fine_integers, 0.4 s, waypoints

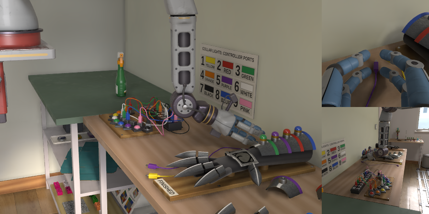R 816 -215 48, 85 -31 -42, -34 -94 0, 16, tips 18 -16 147, 18 16 147, -18 16 147, -18 -16 147. Base. Camera 81 -1144 451, 39 88 -26, 92 -40 1
81559,-21468,4769,24657,-4312,15722,1569,1842,-1602,14659,1842,1568,14657,-1842,1572,14655,-1842,-1574,14652,0,0,0

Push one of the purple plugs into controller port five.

82447,-21761,2621,24486,-4622,15709,27,1842,-963,14479,1842,914,14484,-1842,920,14484,-1842,-920,14480,0,-18,1
